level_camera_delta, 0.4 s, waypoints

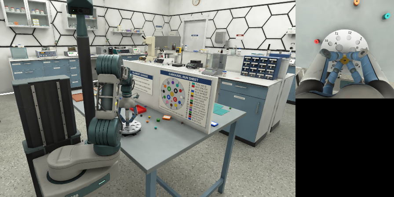R -119 487 977, 0 100 0, 12 0 -99, 21, tips 0 -20 157, 20 0 157, 0 20 157, -21 0 157. Base. Camera 1407, 1 33 94, 100 -2 0

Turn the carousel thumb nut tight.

R499497500500500500485t500505498i492501497m500491496r508501497 B500500500
